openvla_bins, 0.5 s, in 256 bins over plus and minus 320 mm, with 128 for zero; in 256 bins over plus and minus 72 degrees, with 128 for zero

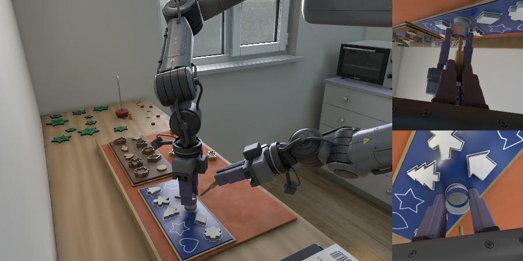R -17 166 763, 3 92 39, 30 -38 88, 35. L 62 110 709, -83 35 44, -30 38 -87, 11. Base. Camera 499, -3 -92 -39

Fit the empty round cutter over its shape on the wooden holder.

110 110 159 128 140 133 1 130 116 144 127 125 128 0 128 128 128
